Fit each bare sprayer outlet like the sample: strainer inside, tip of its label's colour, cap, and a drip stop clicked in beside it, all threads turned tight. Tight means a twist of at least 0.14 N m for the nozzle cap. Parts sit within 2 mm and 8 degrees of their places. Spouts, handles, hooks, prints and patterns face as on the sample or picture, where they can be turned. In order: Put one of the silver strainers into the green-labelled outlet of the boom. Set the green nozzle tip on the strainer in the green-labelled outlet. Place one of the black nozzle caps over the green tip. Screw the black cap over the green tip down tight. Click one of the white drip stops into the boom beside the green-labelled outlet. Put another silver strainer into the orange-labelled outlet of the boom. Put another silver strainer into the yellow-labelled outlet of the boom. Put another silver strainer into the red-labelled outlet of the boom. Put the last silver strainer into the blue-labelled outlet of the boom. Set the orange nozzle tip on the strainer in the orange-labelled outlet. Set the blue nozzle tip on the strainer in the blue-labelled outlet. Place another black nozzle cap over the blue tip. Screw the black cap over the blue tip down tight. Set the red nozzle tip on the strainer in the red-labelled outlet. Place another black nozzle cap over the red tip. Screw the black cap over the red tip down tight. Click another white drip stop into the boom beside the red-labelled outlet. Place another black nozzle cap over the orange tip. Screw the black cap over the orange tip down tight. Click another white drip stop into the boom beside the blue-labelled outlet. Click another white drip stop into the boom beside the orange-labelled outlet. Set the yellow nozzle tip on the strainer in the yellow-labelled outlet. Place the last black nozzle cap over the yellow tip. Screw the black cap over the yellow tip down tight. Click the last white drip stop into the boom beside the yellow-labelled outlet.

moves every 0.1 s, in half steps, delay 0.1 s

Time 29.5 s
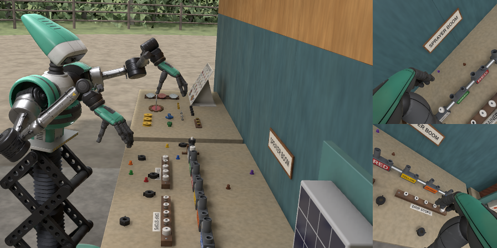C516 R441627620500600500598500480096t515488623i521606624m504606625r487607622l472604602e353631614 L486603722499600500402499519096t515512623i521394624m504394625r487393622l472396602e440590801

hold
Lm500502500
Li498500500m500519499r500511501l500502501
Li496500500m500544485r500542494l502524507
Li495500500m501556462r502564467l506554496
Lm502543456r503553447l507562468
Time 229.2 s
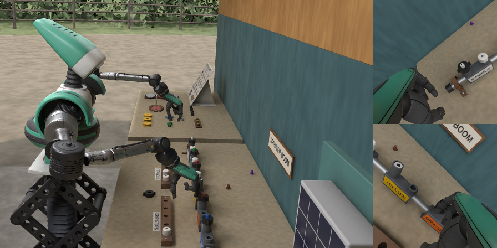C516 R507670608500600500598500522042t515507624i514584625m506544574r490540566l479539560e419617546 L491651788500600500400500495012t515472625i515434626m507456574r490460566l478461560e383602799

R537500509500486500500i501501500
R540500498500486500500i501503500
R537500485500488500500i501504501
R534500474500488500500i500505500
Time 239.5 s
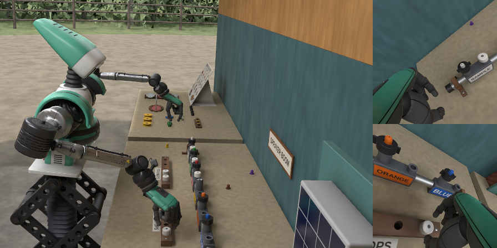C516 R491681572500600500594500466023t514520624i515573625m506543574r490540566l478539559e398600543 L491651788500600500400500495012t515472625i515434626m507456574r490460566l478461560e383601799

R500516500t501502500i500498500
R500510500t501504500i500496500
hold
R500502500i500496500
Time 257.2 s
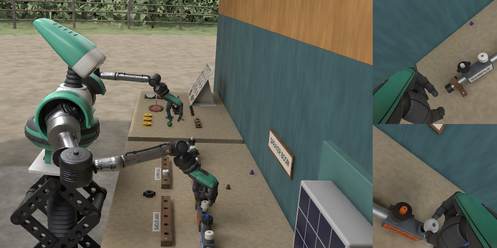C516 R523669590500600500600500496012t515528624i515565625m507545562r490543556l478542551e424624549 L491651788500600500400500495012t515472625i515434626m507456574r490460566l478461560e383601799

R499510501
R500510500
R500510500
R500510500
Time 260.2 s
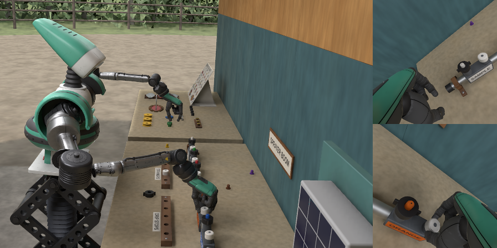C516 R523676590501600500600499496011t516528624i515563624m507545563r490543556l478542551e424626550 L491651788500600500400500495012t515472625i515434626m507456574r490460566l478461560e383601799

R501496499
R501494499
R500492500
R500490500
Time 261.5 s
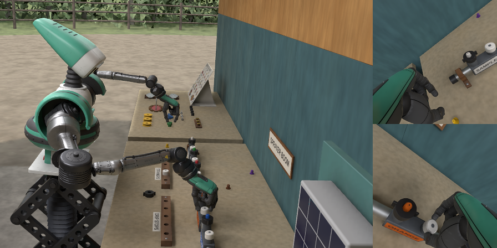C516 R523674590502600500600498496016t516525625i516566625m507545563r490543556l478542551e424625549 L486657796500600500401500489012t515472625i515434626m507456574r490460566l478461560e378598798

R499472499t499494500i499507500m499500506r500499503l501498503 L482588527500492500500
R493450493500498500500t499497500i499504500m499500506r500498507l501498506 L488578519500492500500
R485432484500496500500i500501500m499500506r500500504 L491566513501492499500
R472422465500496500500m500500502r500499502 L493548507501494499500
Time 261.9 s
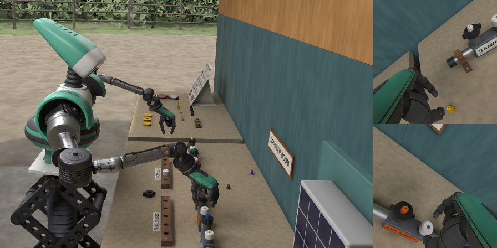C516 R523668590502600500600498496025t515519624i515573625m506545568r490542559l479540554e423623549 L482674802500600500401500483012t515472625i515434626m507456574r490460566l478461560e378598798

R457428446500494503500m500500502r500500502l500500502 L495532503500496500500
R446444431500494503500m500500502l500500502 L499516501500496500500
R443462423500494500500
R446480428500494500500r499500502
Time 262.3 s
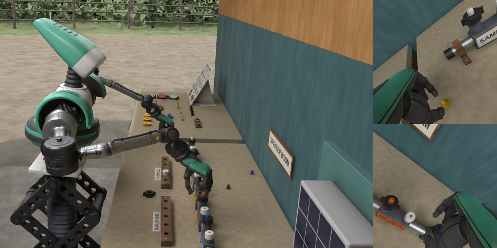C516 R515653579501600499600499500023t515520624i515573625m506545571r490541563l479539558e413611544 L481682803500600500402500479012t515472625i515434626m507456574r490460566l478461560e380600798

R452492439501494501500m500500501l500500501
R466502457501494501500
R480506471m500499501r500499501 L500500500
R492504485500498500500
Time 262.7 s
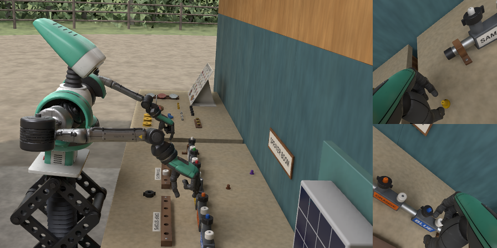C516 R505650566502600500600498504023t515520624i515573625m506544573r490541565l478539560e399596543 L481682804500600500402500479012t515472625i515434626m507456574r490460566l478461560e380600798

hold
Rm500500501
hold
L500500500
L503510503
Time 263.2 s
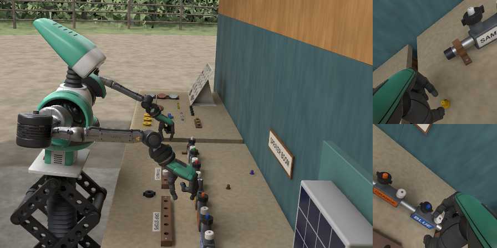C516 R504651564502600500600498505023t515520624i515573625m506543574r490540566l478539560e397594544 L481682803500600500402500479012t515472625i515434626m507456574r490460566l478461560e380600798

L506522505
L504530504
L503530503
L501524501
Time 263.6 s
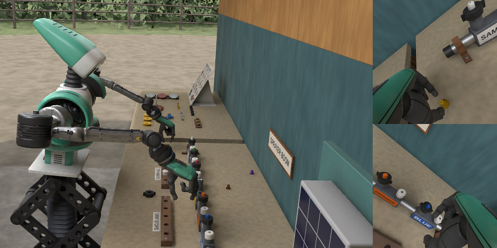C516 R504651565502600500600498505023t515520624i515573625m506543574r490540566l478539560e397595544 L482686804500600500402500479012t515472625i515434626m507456574r490460566l478461560e382601799

L500518500t500496500i500505500
L500510500t500494500i501508500
L500504500
L499502501t500494500i501508500
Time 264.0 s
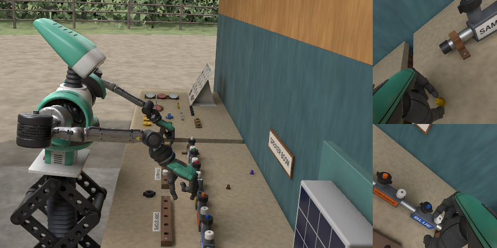C516 R504651565502600500600498505023t515520624i515573625m506543574r490540566l478539560e397595544 L482690804500600500402500479008t515469625i515438626m507456574r490460566l478461560e383603799

L499502501t500495500i501507500
L500502500t501497499i501505498
L500504500t501493497i502508496m500500498r500499498l501499498
Lt501492497i501509496m500500497r500500497
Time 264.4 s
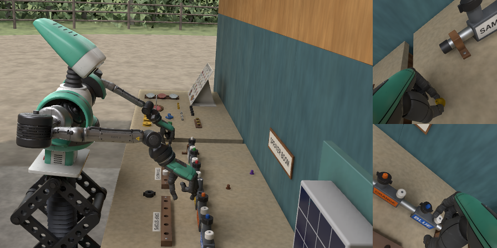C516 R504651565502600500600498505023t515520624i515573625m506543574r490540566l478539560e397595544 L482691804500600500402500479002t515467625i516442627m506456574r490460566l478461560e383603799

Lt500490497i501510497l501500497
Lt500491498m500500497r500500497l500500497
Lm500500497r500500497
L500498500
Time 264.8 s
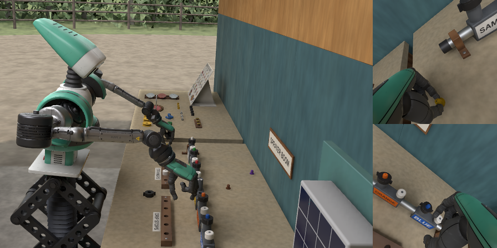C516 R504651565502600500600498505023t515520624i515573625m506543574r490540566l478539560e397595544 L482691804500600500402500479002t515466624i516443626m506456571r490460563l479461557e383603799

L499486499500502500500t501491498m500500497r500500497l500499498
L501468496
L506446481500504500500m500500497r500499498l500499498
L510430458500506500500
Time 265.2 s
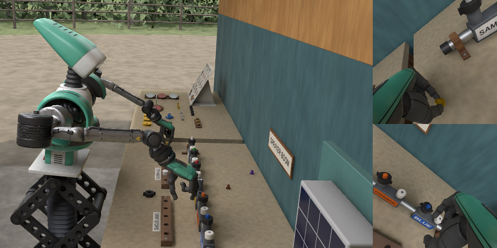C516 R504651565502600500600498505023t515520624i515573625m506543574r490540566l478539560e397595544 L482688804500600500402500480002t515466625i516443626m507456568r490460560l478460554e382602799

L516428434500506500500
L520436414500506500500m500500498r499499499l500499499
L524446404500508500500
L527454398500510500500
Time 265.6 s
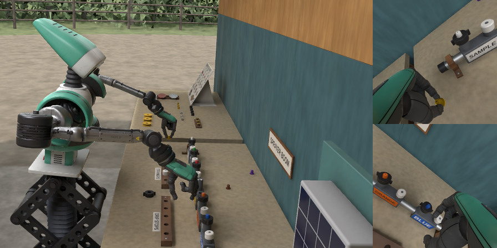C516 R504651564502600500600498505023t515520624i515573625m506543574r490540566l478539560e397595544 L485674792500600500401500484002t515466625i516443626m507456566r490459559l478459553e381600798

L526462395499510501500
L526468392499510501500
L528474391500510500500
L526476389500510500500
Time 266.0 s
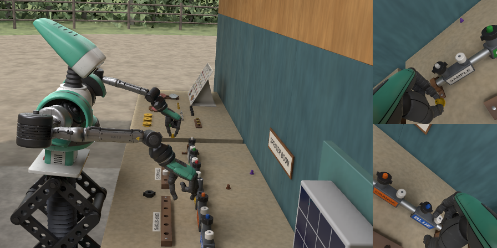C516 R504651565502600500600498505023t515520624i515573625m506543574r490540566l478539560e397595544 L491665770500600500400500491002t515466625i516443626m507456564r490458558l478458552e388604799

L526480389500510500500
L528482391499510499500e581538487
L529484389499512499500e588536479
L527484388500512500500e592538472
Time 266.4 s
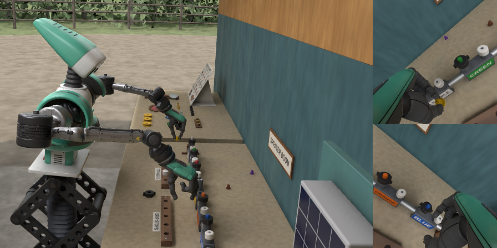C516 R504651565502600500600498505023t515520624i515573625m506543574r490540566l478539560e397594544 L496661747500600500400500498002t515466625i516443626m507456564r490458558l478458552e404613798

L526492387499510501500e596538462
L527490388500510500500e595530453
L529492389500512500500
L526494389500512500500
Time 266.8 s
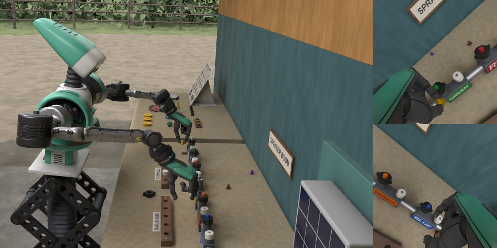C516 R504651565502600499600498505023t515520624i515573625m506543574r490540566l478539560e397594544 L502659723500600500400500506002t515466625i516443626m507456564r490458558l478458552e424621791

L526496389499510499500
L527498388499510499500
L527500388500510500500e573508421
L527500388500510500500t502491497i501509497r500499499e566502417
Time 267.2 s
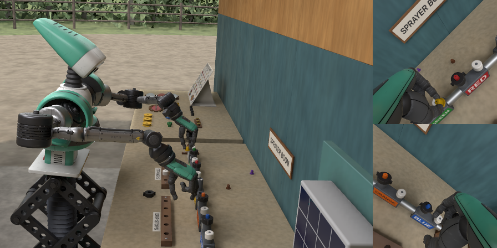C516 R504651565502600499600498505023t515520624i515573625m506543574r490540566l478539560e397594544 L508658700500600500401500514002t515466625i516443626m507456564r490458558l478458552e441626776

L526504389500510497500e557502414
L526506389500510497500e550504411
L526510389500508500500e544502408
L526510392499508499500
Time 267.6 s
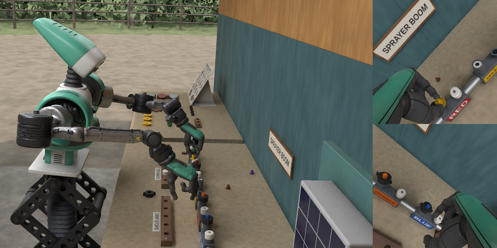C516 R504651565502600499600498505023t515520624i515573625m506543574r490540566l478539560e397594543 L514659676500600501402500521002t515466625i516443626m507456564r490458557l478458552e454626758

L524512401499508499500
L519512415499506499500
L515512438499506499500
L510510458
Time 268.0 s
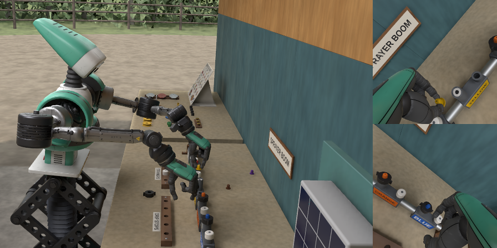C516 R504651564502600500600498505023t515520624i515573625m506543574r490540566l478539560e397594544 L519661655499600501404499527002t515466624i516443626m507456564r490458557l478458552e461626739

L507506480499502499500
hold
hold
hold
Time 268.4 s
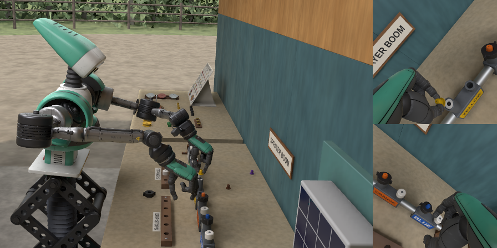C516 R504651564502600500600498505023t515520624i515573625m506543574r490540566l478539560e397594544 L521663649500600500404500529002t515466624i516443626m507456564r490458557l478458552e462626734

hold
hold
L497502497
L495506493
L495508493
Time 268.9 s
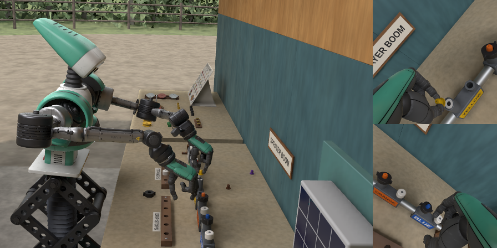C516 R504651565502600500600498505023t515520624i515573625m506543574r490540566l478539560e397594544 L521663649500600500404500528002t515466624i516443626m507456564r490458557l478458552e461626734

L497508495
L497508495
L497508497
L499510499
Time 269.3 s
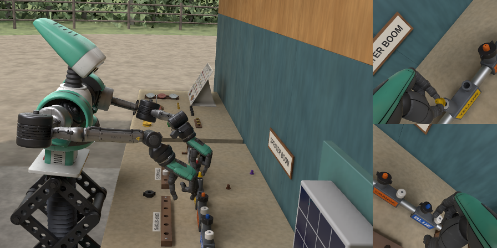C516 R504651565502600500600498505023t515520624i515573625m506543574r490540566l478539560e397594544 L520665648500600500404500528002t515466624i516443626m507456564r490458557l478458552e461627733

L500510500
L500508500
L499508501
L499508501
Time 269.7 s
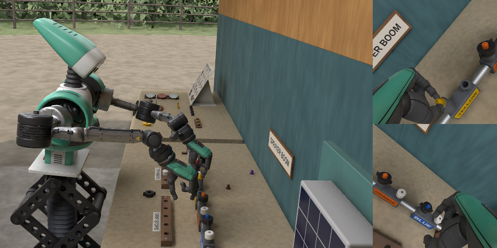C516 R504651565502600500600498505023t515520624i515573625m506543574r490540566l478539560e397594544 L520667648500600500404500528002t515466624i516443626m507456564r490458557l478458552e461628733

L500508500
hold
hold
Lt500492498i501508497
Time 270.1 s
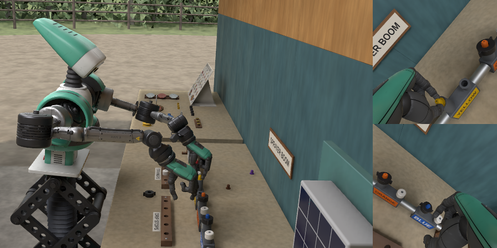C516 R504651565502600500600498505023t515520624i515573625m506543574r490540566l478539560e397594544 L520668648500600500404500528002t515466624i516443626m507456564r490458557l478458552e461629733

Lt500497499i500503499
L500498500t500501500i500499500
L500496500i500499500
Lt500502500i500498500
L500496500t500502500i499498500
L499490501t500505500i499495500m500500501
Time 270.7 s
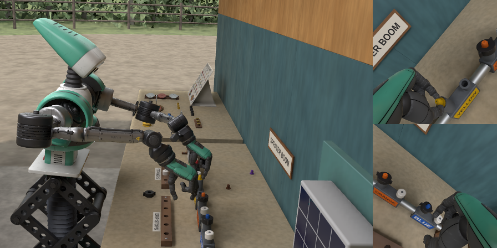C516 R504651565502600500600498505023t515520624i515573625m506543574r490540566l478539560e397594544 L520668648500600500404500528005t515468625i516441626m507456564r490458557l478458552e461629733

L497484500t500502500i499497500m500501504r500501504l500501502e503486505
L497476500500502500500t500506500i499493499m500500504l501503503
L494472500500506500500t500510500i500489499l500501503
L478474504500512500500t500515500i500485500m500500502r500500502
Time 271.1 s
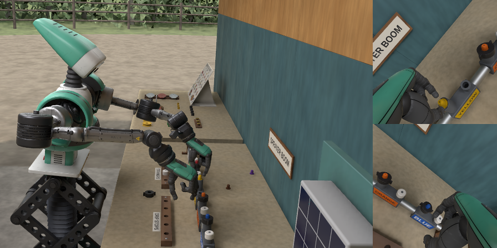C516 R504651565502600500600498505023t515520624i515573625m506543574r490540566l478539560e397595544 L519664648500600500404500530012t515473625i515436626m507456568r490459561l478460554e462627733

L458480508500518500500t500510500i500488500m500500502r500500502l500500502
L443492510500524500500t500505500m499500505r500500502
L437498511500528500500r500500502
L434506511499530501500m500500504r500500502l501500502
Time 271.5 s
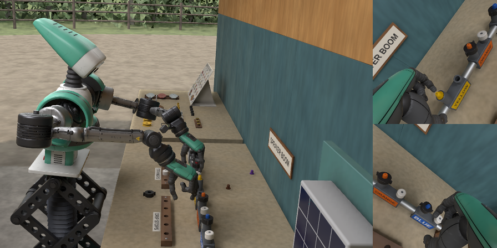C516 R504651565502600500600498505023t515520624i515573625m506543574r490540566l478539560e397595544 L510661649501600500410501543031t515485625i515422625m506456572r490459563l478460557e461627739

L435510509500532503500r500500502
L437516511501534501500
L437518511500536500500r500501501l500500501e484508542
L437522511500538500500r500501501
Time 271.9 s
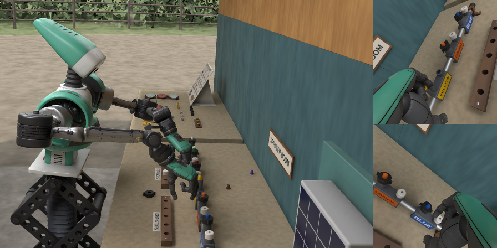C516 R504651564502600500600498505023t515520624i515573625m506543574r490540566l478539560e397595544 L497663651501600500422500563031t515485625i515422625m506456574r490459565l479460558e458630748

L440526511501538501500
L440530511500538503500l501500501
L443534510500538503500
L447536509500536500500
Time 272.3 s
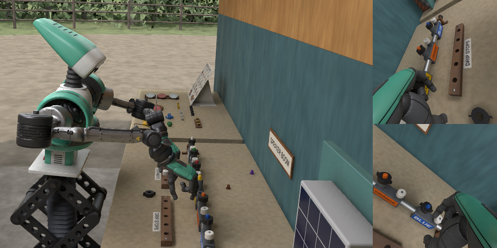C516 R504651565502600500600498505023t515520624i515573625m506543574r490540566l478539560e397595544 L484669653500600500443500582031t515485625i515422625m507456574r490460566l479461559e454632756

L451538507500536500500
L459536507500534500500
L465536506501532501500
L473532506500530500500
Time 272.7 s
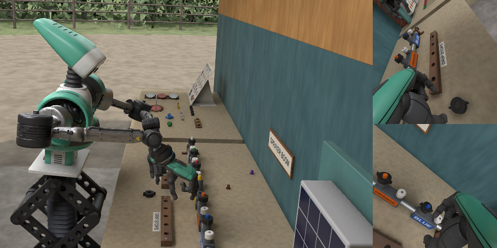C516 R504651565502600500600498505023t515520624i515573625m506543574r490540566l478539560e397595544 L474677655501600500465500594031t515485625i515422625m507456574r490460566l479461560e450635760

L480526504499528501500
L487520502499524501500
L492514500500518500500
L496508502500510500500
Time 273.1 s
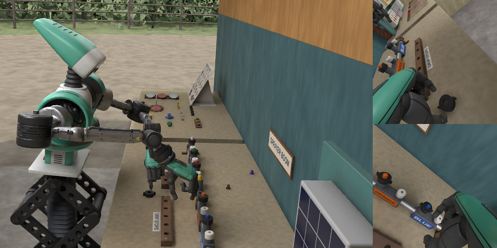C516 R504651565502600500600498505023t515520624i515573625m506543574r490540566l478539560e397595544 L470682656500600500484501599031t515485625i515422625m507456574r490460566l479461560e448637762

L499502501501504501500
hold
L500498500500500500500
L500500500
L498510496
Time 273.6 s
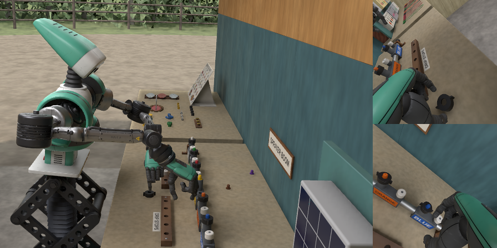C516 R504651565502600500600498505023t515520624i515573625m506543574r490540566l478539560e397595544 L470683656500600500487500599031t515485625i515422625m507456574r490460566l479461560e448637762

L500520492
L501528493e501504493
L500528497
L500522500
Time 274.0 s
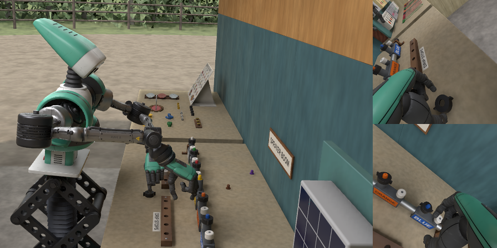C516 R504651565502600500600498505023t515520624i515573625m506543574r490540566l478539560e397595544 L470686655500600500487500599031t515485625i515422625m507456574r490460566l479461560e448638760

L497518500t500497500i500503500
L499510499t500494500i500505500
L500504500i500505500
L500502500t500495500i500505500
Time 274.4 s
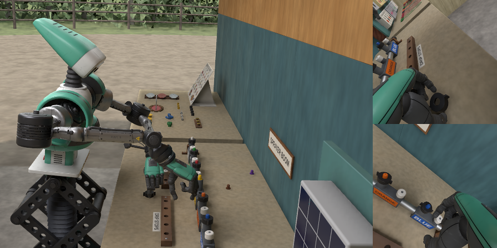C516 R504651565502600500600498505023t515520624i515573625m506543574r490540566l478539560e397594544 L470690655500600500487500599027t515482625i515424625m507456574r490460566l479461560e448639760

L500502500t500495500i500505500
L500502500t500495500i500505500
Lt500499500i500501500
Lt500494498i501507498m500500499r500500499l500500499
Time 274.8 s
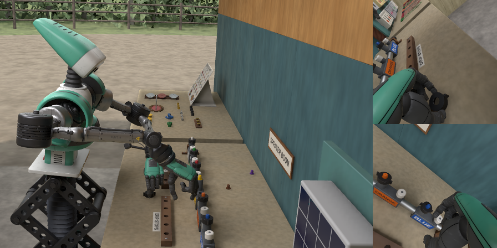C516 R504651565502600500600498505023t515520624i515573625m506543574r490540566l478539560e397594544 L470691654500600500487500599020t515478625i515429626m507456574r490460566l479461560e448639760

Lt501487497i502513497m500500497r500500497l500500497
Lt501482495i502518495
Li502516496m500500497r500500497
Li502517496m500500497r500500497l501499498
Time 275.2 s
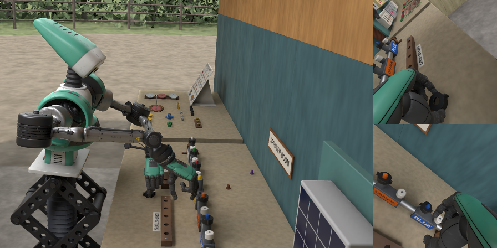C516 R504651565502600500600498505023t515520624i515573625m506543574r490540566l478539560e397594544 L470691654500600500487500599018t515476624i515430625m507456572r490460563l479460557e448639760

L500496500m500500497l501499498
L500490500m500500497r500500497l501499498
L500480500500494500500m500500497r500500497l500500498
L503472500500486500500
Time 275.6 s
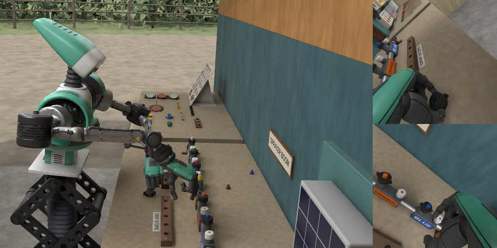C516 R504651565502600500600498505023t515520624i515573625m506543574r490540566l478539560e397594544 L470690655500600500487500599018t515476624i515430625m507456568r490460560l479459555e448639760

L506464500500480500500m500500497r500499497l500500498
L508460500500478500500
L514452499500474500500m500500497l500499498
L521450497500472500500
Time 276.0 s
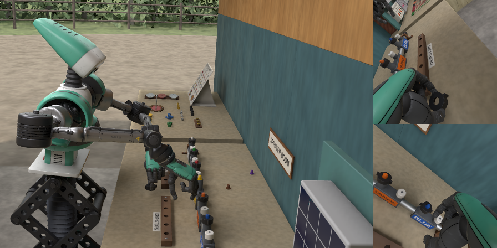C516 R504651565502600500600498505023t515520624i515573625m506543574r490540566l478539560e397594544 L471682655500600500472500596018t515476624i515430625m507456565r490459557l479459552e448637761

L530448497500470500500m500499498r500499499
L535452497500468500500
L544456496500466500500
L547462496500466500500t502484496r499498499
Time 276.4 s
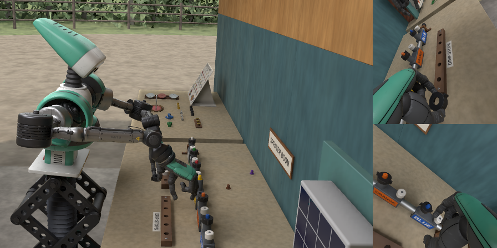C516 R504651565502600500600498505023t515520624i515573625m506543574r490540566l478539560e397594544 L478672654500600500451500587018t515476624i515430625m507455563r490458556l478459551e451635759

L549466496500464500500
L552468496500462500500e520482475
L555472495501462499500e520480472
L555476495501462499500
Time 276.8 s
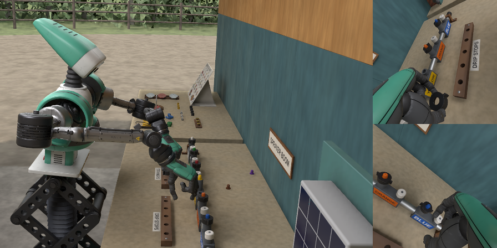C516 R504651565502600500600498505023t515520624i515573625m506543574r490540566l478539560e397595544 L489665653499600500430500571019t516476624i515430625m507455563r490457556l478459551e454632754

L556478494500462500500
L558482495500464500500
L558486495500464497500
L558488495500464497500
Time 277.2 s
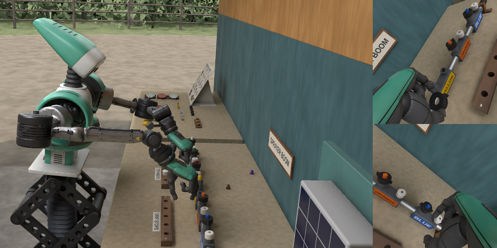C516 R504651565502600500600498505023t515520624i515573625m506543574r490540566l478539560e397594544 L501661652499600500413499550019t516476624i515430625m507455563r490457556l478459551e458629747

L555492495500466500500
L552494496500466500500
L547496496501468499500
L538498496500470497500e508486467
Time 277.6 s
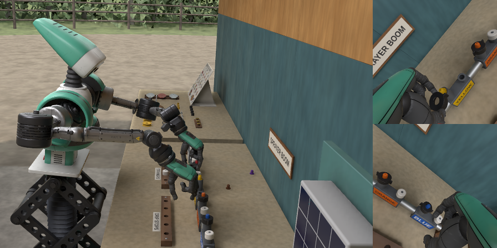C516 R504651565502600500600498505023t515520624i515573625m506543574r490540566l478539560e397594544 L512659651499600500404499527019t516476624i515430625m507455563r490457556l478459551e461627739

L531502498499474499500
L525502499500476500500
L520502499500478500500
L513500498501482499500
